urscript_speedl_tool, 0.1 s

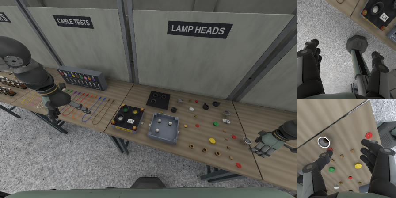R 685 661 215, -1 100 -1, -66 -1 -75, 71, tips 0 -45 145, 23 44 147, 0 44 147, -23 43 147. L -384 410 286, 0 100 -1, 98 0 18, 126, tips 0 76 145, 23 -74 147, 0 -74 147, -23 -74 147. Base. Camera 801, 0 73 69, 100 0 0

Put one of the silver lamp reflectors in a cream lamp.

speedl(in_tool([-0.006, 0.020, -0.015, 0.03, 0.01, 0.00]), a=5) # right
rq_move(112) # right
set_thumb([0.000, 0.000, 0.000]) # right
set_index([0.000, 0.000, 0.000]) # right
set_middle([0.000, 0.000, 0.000]) # right
set_ring([0.000, 0.000, 0.000]) # right
speedl(in_tool([-0.009, -0.022, 0.002, -0.02, 0.01, 0.00]), a=5) # left
rq_move(0) # left
set_thumb([0.000, 0.000, 0.000]) # left
set_index([0.000, 0.000, 0.000]) # left
set_middle([0.000, 0.000, 0.000]) # left
set_ring([0.000, 0.000, 0.000]) # left
set_base([0.063, -0.063, -0.04])
